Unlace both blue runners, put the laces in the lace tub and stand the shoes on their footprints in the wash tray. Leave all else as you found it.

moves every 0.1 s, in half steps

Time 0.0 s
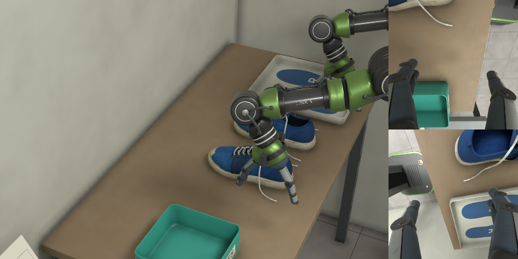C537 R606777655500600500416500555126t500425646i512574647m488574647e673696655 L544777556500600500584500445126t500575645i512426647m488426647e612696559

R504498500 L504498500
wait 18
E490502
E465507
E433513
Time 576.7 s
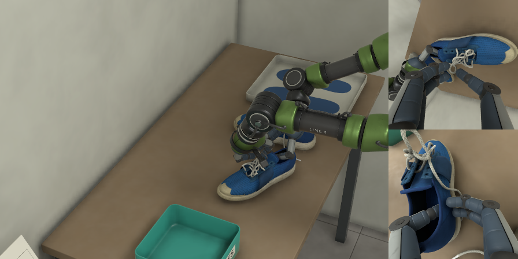C537 R552797611444576467453504588001t500483628i512498625m488505628e643705629 L540774587527578557413544481010t500513644i512486645m488487645e618711526

L507514492547508516500
L507514492545508517500m500496501
L506514495540508517500
L507516501534506513500
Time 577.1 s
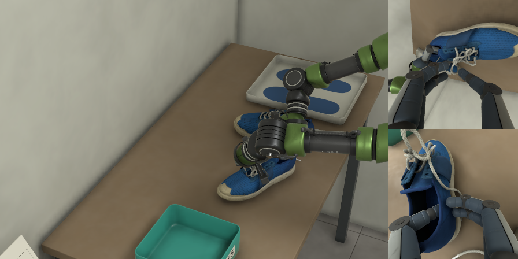C537 R552797611444576467453504588001t500483628i512498625m488505628e643705629 L541776586524564573408539495017t500518645i512484647m488483647e623711523

L508518512524504509500
L507520521
L508522527
L509522529
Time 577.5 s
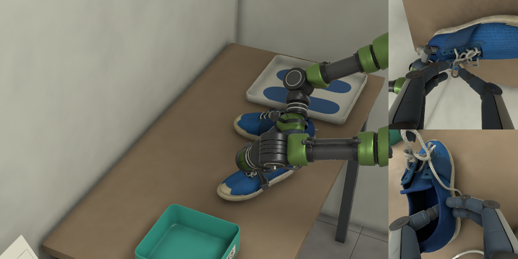C537 R552797611444576467453504588001t500483628i512498625m488505628e643705629 L542779590523559578407537499018t500518645i512484647m488483647e623711523

L508516523
hold
L502504505
hold
hold
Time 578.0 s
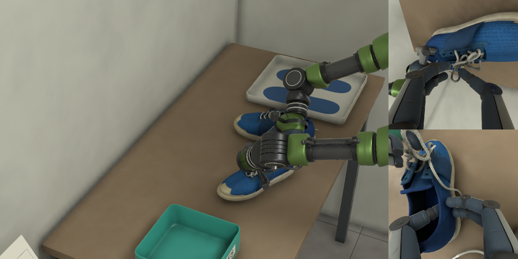C537 R552797611444576467453504588001t500483628i512498625m488505628e643705629 L543781592523559578407537499018t500518645i512484647m488483647e623711523

hold
L501502502
L499504503
L499506503
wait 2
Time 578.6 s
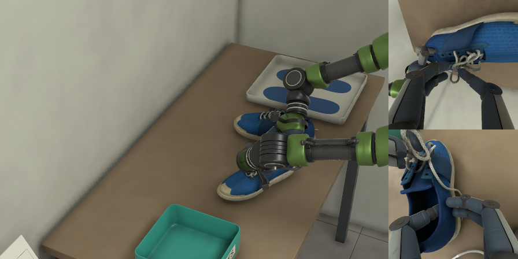C537 R552797611444576467453504588001t500483628i512498625m488505628e643705629 L542781592523559578407537499018t500518645i512484647m488483647e622711523

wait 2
Lt500495500i500505500m500505500
hold
Li500506500m500505500
Lt500495500i500506500m500505500
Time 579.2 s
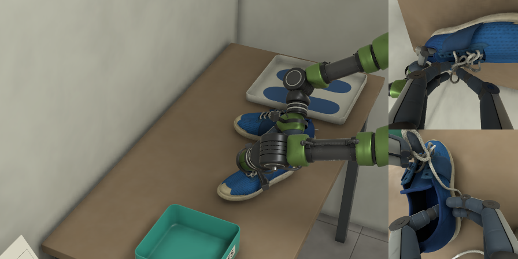C537 R552797611444576467453504588001t500483628i512498625m488505628e643705629 L542781592523559578407537499009t500514645i512488647m488487647e622711523

Lt500495500i500506500m500505500
Li500506500m500505500
Lt500495500i500506499m500505500
Lt500494500i500507499m500505500
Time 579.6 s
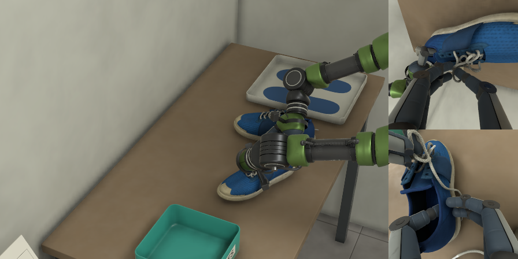C537 R552797611444576467453504588001t500483628i512498625m488505628e643705629 L542781592523559578407537499001t500510646i512492648m488492647e622711523

Li500508499m500505500
Lt500498499m500506500
Lt500495498i500505498m500503499
Lt500484493i500513494m500510495
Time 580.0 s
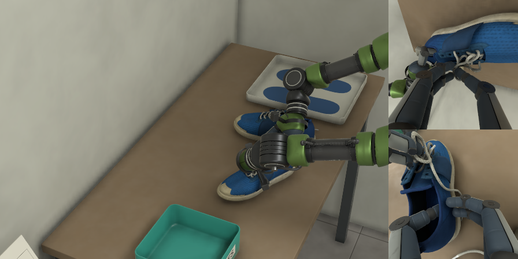C537 R552797611444576467453504588001t500483628i512498625m488505628e643705629 L542781592523559578407537499000t500510647i512493649m488495648e622711523

Lt500474486i500520489m500517490
Lt500469481i500525485m500522487
Li500525486
Lt500473483m500520489
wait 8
